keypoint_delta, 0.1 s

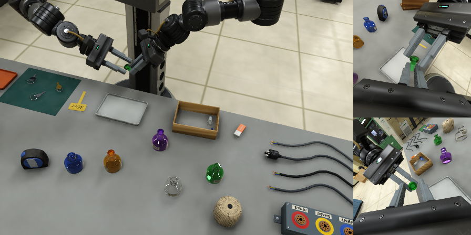R -126 633 782, 90 40 -17, -34 40 -85, 36. L -102 652 787, -67 72 -17, -24 0 97, 12. Camera 1613, 6 75 66, 100 -8 0

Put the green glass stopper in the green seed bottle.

R500500500489514469513485531 L500500500503500489498500511
